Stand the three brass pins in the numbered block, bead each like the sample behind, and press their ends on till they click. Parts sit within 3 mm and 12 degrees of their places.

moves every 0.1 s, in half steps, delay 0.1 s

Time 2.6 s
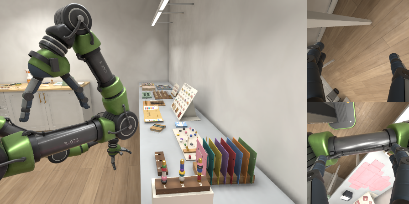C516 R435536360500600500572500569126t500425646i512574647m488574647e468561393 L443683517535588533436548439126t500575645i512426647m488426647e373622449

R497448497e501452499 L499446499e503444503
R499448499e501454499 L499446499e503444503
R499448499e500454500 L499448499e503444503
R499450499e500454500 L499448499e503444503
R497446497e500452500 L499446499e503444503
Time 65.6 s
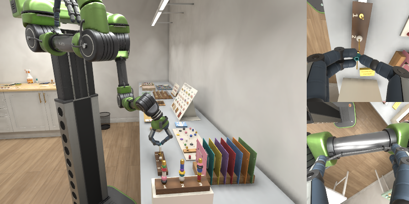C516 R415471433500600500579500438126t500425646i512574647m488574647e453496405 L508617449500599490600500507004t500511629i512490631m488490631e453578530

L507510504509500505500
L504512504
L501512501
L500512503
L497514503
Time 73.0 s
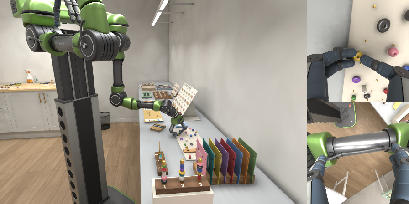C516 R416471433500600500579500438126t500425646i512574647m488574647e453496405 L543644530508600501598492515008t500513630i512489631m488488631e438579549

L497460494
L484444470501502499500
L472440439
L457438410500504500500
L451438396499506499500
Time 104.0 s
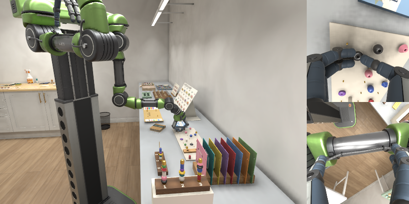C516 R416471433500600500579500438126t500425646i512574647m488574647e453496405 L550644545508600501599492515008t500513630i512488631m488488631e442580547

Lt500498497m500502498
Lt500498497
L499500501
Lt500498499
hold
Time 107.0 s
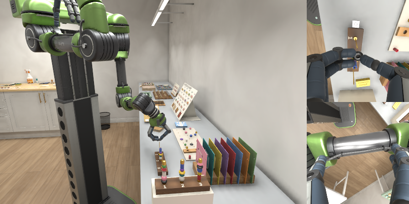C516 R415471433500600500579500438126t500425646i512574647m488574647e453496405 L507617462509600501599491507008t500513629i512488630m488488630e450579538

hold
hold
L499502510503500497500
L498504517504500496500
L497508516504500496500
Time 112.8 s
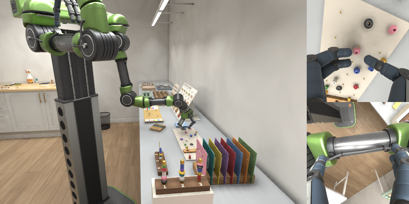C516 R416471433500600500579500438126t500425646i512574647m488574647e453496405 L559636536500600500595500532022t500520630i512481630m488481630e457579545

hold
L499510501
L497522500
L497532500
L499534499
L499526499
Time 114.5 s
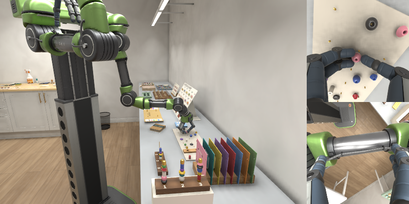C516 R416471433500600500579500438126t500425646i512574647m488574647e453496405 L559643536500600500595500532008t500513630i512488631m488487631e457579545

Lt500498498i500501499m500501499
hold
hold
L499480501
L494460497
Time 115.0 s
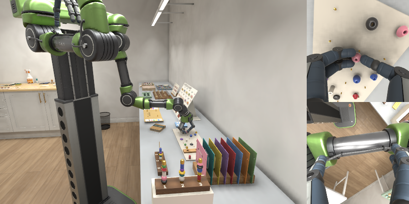C516 R416471433500600500579500438126t500425646i512574647m488574647e453496405 L559643536500600500595500532008t500512629i512488631m488487631e457579545

L478446474500502500500
L458444445
L439446421500504500500
L428450407500506500500
L424452402500508500500
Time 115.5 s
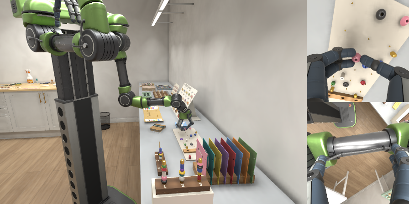C516 R416471433500600500579500438126t500425646i512574647m488574647e453496405 L554634529500600500595500531008t500512629i512488631m488487631e453579545

L423456400499508501500
L424460399499510501500
L423462398499510501500
L423464398499512501500
L421466396499512501500
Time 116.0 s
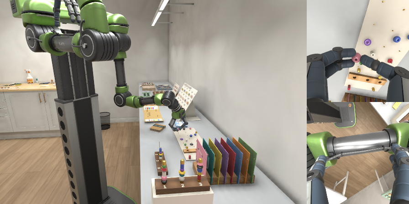C516 R416471433500600500579500438126t500425646i512574647m488574647e453496405 L538625507501600500597499525008t500512629i512488631m488487631e447580546

L420468398499514501500t500499500i500502499m500502499
L421470396499514501500
L421474396499514501500
L421476396499514501500
L421480396500514500500
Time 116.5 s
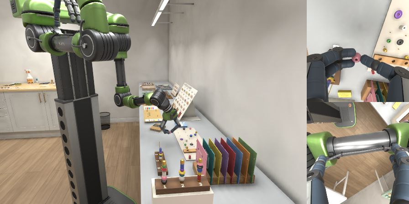C516 R415471433500600500579500438126t500425646i512574647m488574647e453496405 L521618483500600500599499515008t500513630i512488631m488487631e448580544

L424484402500512500500
L438492419499510501500
L455500443499508501500
L474504469
hold
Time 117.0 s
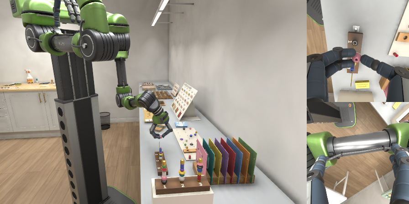C516 R415472433500600500579500438126t500425646i512574647m488574647e453496405 L509616466501600500600499507008t500513630i512488631m488487631e450579538

hold
hold
hold
hold
L500502506502500513500
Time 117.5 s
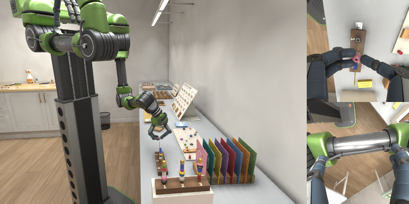C516 R415471433500600500579500438126t500425646i512574647m488574647e453496405 L507617464500600500600500506008t500513630i512488631m488487631e450579538

L502506510504500522500
L503508508504500522500
L502512507
L499514504
L497514503500500500500
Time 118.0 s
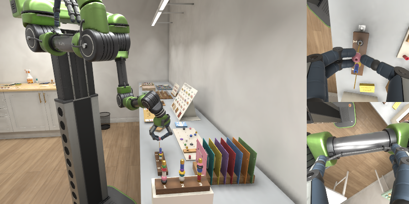C516 R416472433500600500579500438126t500425646i512574647m488574647e453496405 L508619465489599502599511506008t500513630i512488631m488487631e452579535

L497516503
L499520501
L499532501
L499544501
L499556501
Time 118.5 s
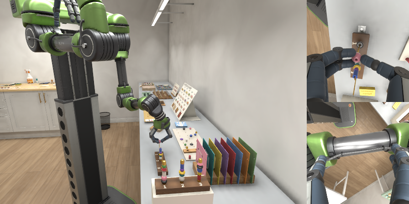C516 R415471433500600500579500438126t500425646i512574647m488574647e453496405 L507623465489599502599511506008t500513630i512488631m488487631e452579536

L499562501
L499556501
L499544501
L499528501
L499516501t500499500m500501499
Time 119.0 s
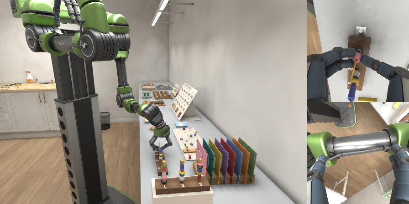C516 R415471433500600500579500438126t500425646i512574647m488574647e453496405 L507635465489599502599511506008t500513630i512488631m488487631e451579537

L499508501i500501500m500501500
Lt500501500i500499500m500499500
Lt500502500i500497500m500498500
Lt500504500i500496500m500496500
Lt500505500i500495500m500495500
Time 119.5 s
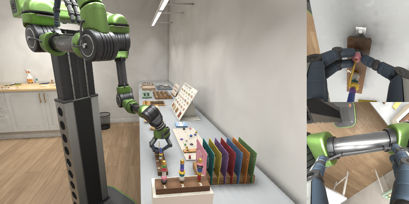C516 R415471433500600500579500438126t500425646i512574647m488574647e453496405 L507636465489599502599511506012t500515630i512486631m488486631e451579537

Lt500506500i500494500m500494500
hold
hold
hold
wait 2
L499474501
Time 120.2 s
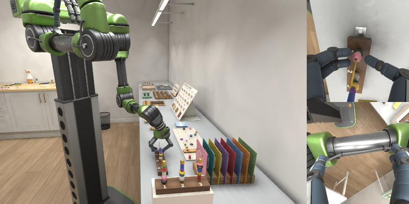C516 R415471433500600500579500438126t500425646i512574647m488574647e453496405 L507636465489599502599511506024t500521630i512480631m488480631e451579537

L499446501
L499410501
L503388506t500495500i500505500m500504500
L525388523500498500500t500496498i500503499m500503499
L552406547500494497500t500487492i500510495m500510495
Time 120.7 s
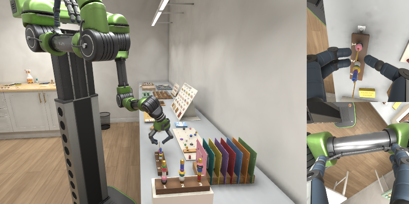C516 R415471433500600500579500438126t500425646i512574647m488574647e453496405 L509619466490599501599510506019t500518630i512483631m488482631e452579536

L577436570500492497500t500496498i500503499m500503499
L590464582500490497500t500490494i500508496m500508496
L598492589500490497500t500504504i500498502m500498502
L598516589500490497500t500505504m500498502
L596536587500492497500i500496503
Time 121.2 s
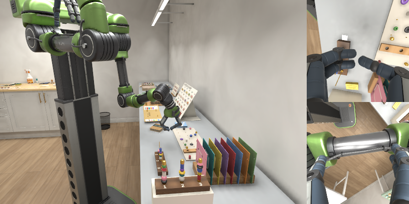C516 R416471433500600500579500438126t500425646i512574647m488574647e453496405 L527612482491600500599509513009t500513627i512487629m488487629e455579538

L593550582498494496500
L590562579500496494500
L587570576500498494500
L581574574500500494500
L576576569
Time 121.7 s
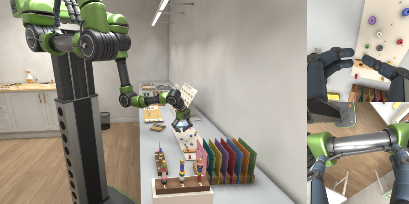C516 R416471433500600500579500438126t500425646i512574647m488574647e453496405 L546625499493600500598507516014t500516629i512485631m488485630e458579540

L558570552
L537560534
L518538516
L505518507500502497500
hold
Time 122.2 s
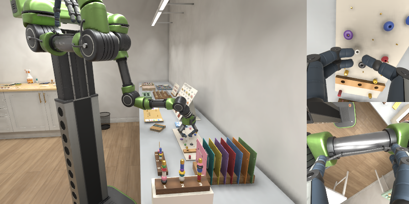C516 R416471433500600500579500438126t500425646i512574647m488574647e453496405 L554636506494600499599506515014t500516629i512485631m488485630e461578540

hold
hold
hold
L500512500
L500524497
L499532499
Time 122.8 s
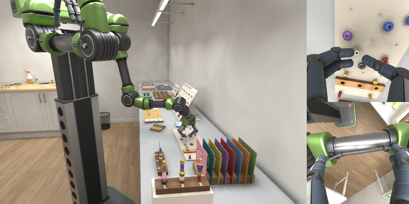C516 R416471433500600500579500438126t500425646i512574647m488574647e453496405 L554638507495600499599505515014t500516629i512485631m488485630e461578540

L499532499
L497524500
L499516501
hold
L499502501
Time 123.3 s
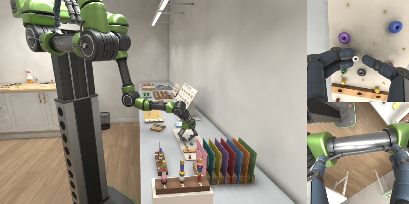C516 R416471433500600500579500438126t500425646i512574647m488574647e453496405 L554643506495600499599505515014t500516629i512485631m488485630e462578540

hold
Lt500496500i500504500m500504500
Lt500495500i500505500
Lt500495500i500505500m500505500
Lt500495500i500505500m500505500
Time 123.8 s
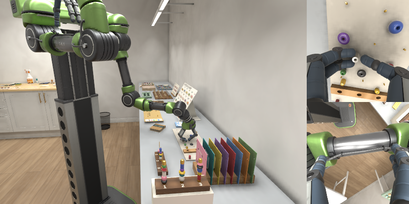C516 R416471433500600500579500438126t500425646i512574647m488574647e453496405 L555643506495600499599505515006t500512629i512489631m488489630e462578540

Lt500495500i500505500m500505500
Lt500500499i500505500m500505500
Lt500501500i500505500m500505500
Lt500497498i500501498m500501499
hold
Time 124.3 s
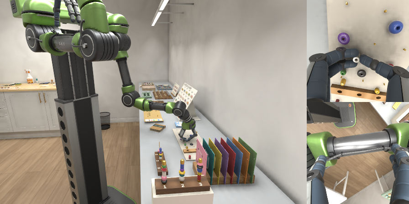C516 R416471433500600500579500438126t500425646i512574647m488574647e453496405 L554643506495600499599505515001t500511630i512494631m488493631e461578540

hold
L497480500t500497499i500501499
L494460497
L473442479
L450436457500498500500
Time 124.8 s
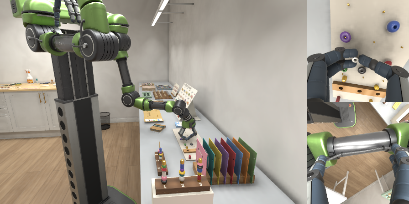C516 R416471433500600500579500438126t500425646i512574647m488574647e453496405 L554638505495600499599505515001t500509630i512492630m488491631e461578540

L426436438
L414440428500500500500
L408444422
L407446421500504500500
L407450421
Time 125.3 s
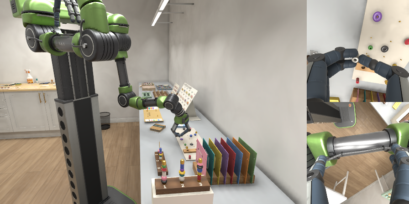C516 R415471433500600500579500438126t500425646i512574647m488574647e453496405 L539627492495600499599505515001t500509630i512492630m488491631e455579540

L405454420499506501500
L404460418500506503500
L402464417500508503500
L404468418499508501500
L407474421499508501500
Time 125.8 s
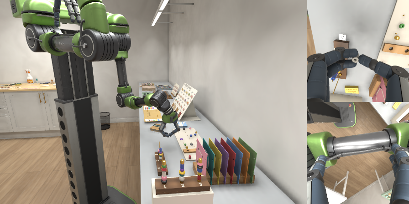C516 R416471433500600500579500438126t500425646i512574647m488574647e453496405 L517617472495600500599505510001t500509630i512492630m488491631e452579539

L425486437499506501500
L444496455
L468502476
L485502489500502500500
hold
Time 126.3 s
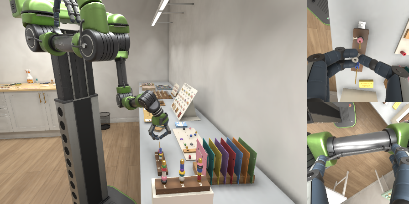C516 R415471433500600500579500438126t500425646i512574647m488574647e453496405 L506616463495600500600505507001t500509630i512492630m488491631e451579536

hold
hold
L508504512496500504500
L514508521495500506500
L512512519495500506500
L506512511
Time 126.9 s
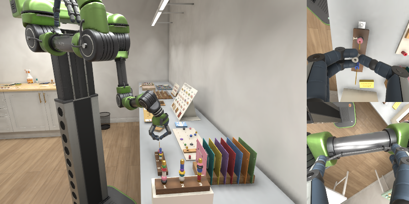C516 R415472433500600500579500438126t500425646i512574647m488574647e453496405 L507617464493600498600507507001t500509630i512492630m488491631e451579537

L502512504
L499514501
L499516501
L499520501
L499530501
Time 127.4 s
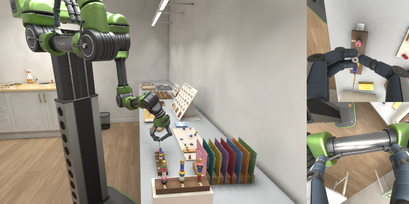C516 R415471433500600500579500438126t500425646i512574647m488574647e453496405 L508620465492600497599508506001t500509630i512492630m488491631e451579538

L497544503
L497552503
L499550501
L499538501
L499524501
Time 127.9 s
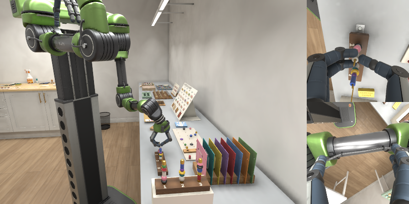C516 R415471433500600500579500438126t500425646i512574647m488574647e453496405 L508629465492600497599508506001t500509630i512492630m488491631e450579539

L499512501t500501500i500499500m500498500
L499504501t500507500i500493500m500493500
Lt500511500i500490500m500490500
Lt500510500i500490500m500491500
Li500492500m500493500
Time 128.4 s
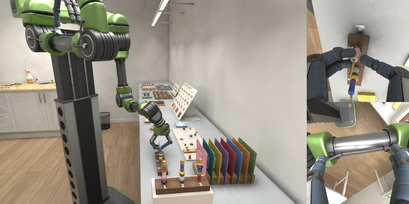C516 R415471433500600500579500438126t500425646i512574647m488574647e453496405 L508632465492600497599508506015t500517630i512485630m488484631e450579539

Li500497500m500497500
Lm500499500
hold
hold
L499476501
L500448503t500499500
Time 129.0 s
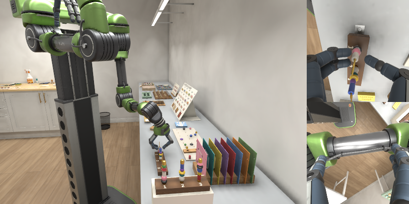C516 R415471433500600500579500438126t500425646i512574647m488574647e453496405 L508632465492600497599508506024t500521630i512480630m488480631e450579539

L504416504t500497498i500502499m500502499
L515398511500498500500t500499500i500501500m500501500
L542406528500494497500m500501500
L572428546500490497500
L594456561503488497500
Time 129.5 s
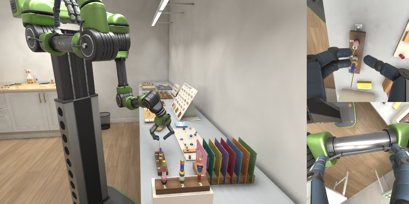C516 R415471433500600500579500438126t500425646i512574647m488574647e453496405 L512615467493600497599507508022t500519630i512481630m488481631e452579537

L607474567503486497500
L610494570503486497500
L611508568501486496500
L607522567503488494500
L605532566503490494500
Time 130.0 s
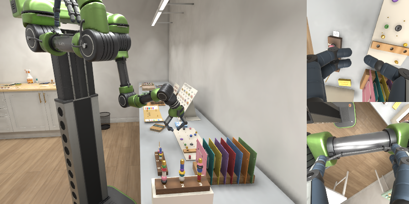C516 R416471433500600500579500438126t500425646i512574647m488574647e453496405 L532612480494600497598506517022t500520630i512481630m488481631e457578536

L602544566503492494500
L601552564503494494500
L598558562
L595562559503496494500
L593564558
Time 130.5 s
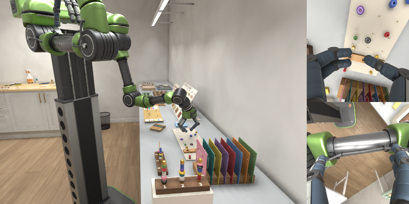C516 R416471433500600500579500438126t500425646i512574647m488574647e453496405 L557622495497600499597503523022t500520630i512481630m488481631e467576535

L586566554
L566560541501500496500
L541552526
L518534513
L504516504
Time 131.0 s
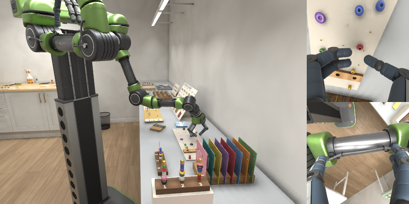C516 R416471433500600500579500438126t500425646i512574647m488574647e453496405 L572635505499600500597501524022t500520630i512481630m488481631e475574534

hold
hold
hold
hold
hold
L499510501
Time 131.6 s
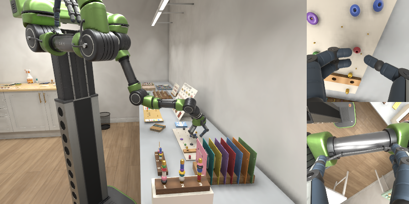C516 R416471433500600500579500438126t500425646i512574647m488574647e453496405 L572637505500600500597500524022t500520630i512481630m488481631e475574534

L499524501
L499532501
L497534500
L497526500
L497518500
